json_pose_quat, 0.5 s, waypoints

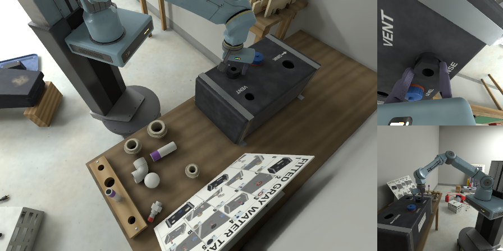R 652 -67 194, 0 0 -100, -99 -16 0, 55. Camera 732 -648 729, -20 47 -86, 93 37 -1
{"arm": {"position": [0.652, -0.067, 0.194], "rotation": [0.001, 0.763, -0.646, 0.000], "gripper": 0.055}}

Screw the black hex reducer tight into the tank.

{"arm": {"position": [0.647, -0.068, 0.195], "rotation": [0.001, 0.762, -0.648, 0.000]}}
